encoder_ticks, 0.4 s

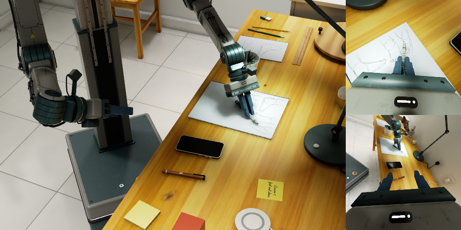R joints 35 2 72 66 -109 -117, 637 -80 1047, -17 86 -48, 73 44 53, 60. L joints -12 21 95 14 -48 12, 488 396 775, 58 7 -82, 12 -99 1, 8. Torso joints 888. Camera 1647 -262 1889, -73 24 -65, 34 94 -4
2444,2071,2871,2802,813,714,60,1914,2285,3130,2208,1502,2182,8,888

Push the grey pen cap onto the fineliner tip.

2444,2072,2871,2802,813,714,60,1913,2285,3129,2208,1504,2182,30,888
